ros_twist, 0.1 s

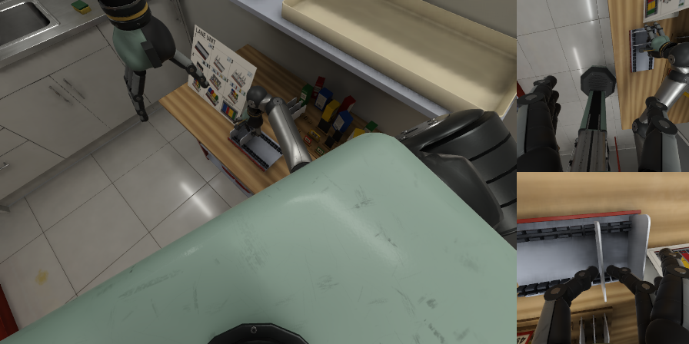R 584 -280 78, 15 6 -99, 96 24 16, 11, tips 0 -16 144, 23 85 142, 0 13 146, -23 86 141. L 484 -39 503, 0 0 -100, 0 -100 0, 126, tips 0 76 145, 23 -74 147, 0 -74 147, -23 -74 147. Base. Head -31 66. Camera 106 -32 821, 35 -21 -91, -52 -86 0

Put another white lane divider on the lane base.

right_twist: {linear: {x: -0.009, y: -0.015, z: 0.058}, angular: {x: -0.02, y: -0.03, z: 0.00}}
right_gripper: {position: 0.013}
right_thumb: {thumb_x: 0.000, thumb_y: 0.000, thumb_z: 0.000}
right_index: {index_x: 0.000, index_y: 0.038, index_z: -0.026}
right_middle: {middle_x: 0.000, middle_y: 0.000, middle_z: 0.000}
right_ring: {ring_x: 0.000, ring_y: 0.031, ring_z: -0.024}
left_twist: {linear: {x: 0.000, y: 0.000, z: 0.000}, angular: {x: 0.00, y: 0.00, z: 0.00}}
left_gripper: {position: 0.126}
left_thumb: {thumb_x: 0.000, thumb_y: 0.000, thumb_z: 0.000}
left_index: {index_x: 0.000, index_y: 0.000, index_z: 0.000}
left_middle: {middle_x: 0.000, middle_y: 0.000, middle_z: 0.000}
left_ring: {ring_x: 0.000, ring_y: 0.000, ring_z: 0.000}
cmd_vel: {linear: {x: 0.000, y: 0.000}, angular: {z: 0.00}}
head: {pan: 0.00, tilt: 0.00}
